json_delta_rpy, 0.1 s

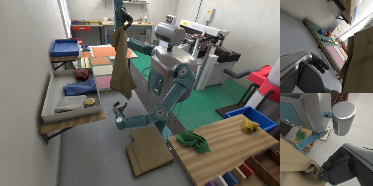R 377 -113 671, 49 67 -56, -82 58 -3, 0, tips 16 36 125, 21 50 126, 4 51 126. L 439 32 126, -72 -69 -1, -67 70 25, 59, tips 15 -10 125, 21 -84 125, 4 -84 125. Base. Camera 667 834 860, -35 -73 -59, -92 38 7

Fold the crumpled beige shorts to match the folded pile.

{"left": {"position": {"x": -3.7, "y": -3.4, "z": 0.5}, "rotation": {"roll": 0.1, "pitch": 2.5, "yaw": -1.0}}}
